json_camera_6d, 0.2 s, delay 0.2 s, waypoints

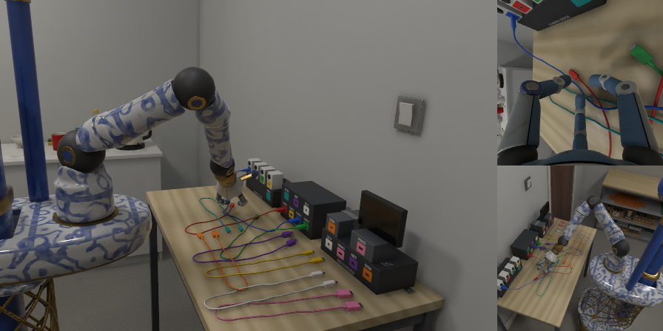R -50 116 1393, 11 47 87, -14 88 -46, 33, tips 0 -24 146, 21 12 146, -21 12 146. Base. Camera 547, 4 -96 -27
{"arm": {"position": [-0.050, 0.116, 1.393], "rotation": [0.984, 0.074, -0.163, -0.142, 0.878, -0.458], "gripper": 0.033, "thumb": [0.000, -0.024, 0.146], "index": [0.021, 0.012, 0.146], "middle": [-0.021, 0.012, 0.146]}, "base": [0.000, 0.000, 0.000]}

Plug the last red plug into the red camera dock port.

{"arm": {"position": [-0.058, 0.120, 1.399], "rotation": [0.995, 0.058, -0.081, -0.091, 0.865, -0.494], "gripper": 0.033, "thumb": [0.000, -0.024, 0.146], "index": [0.021, 0.012, 0.146], "middle": [-0.021, 0.012, 0.146]}, "base": [0.000, 0.000, 0.000]}
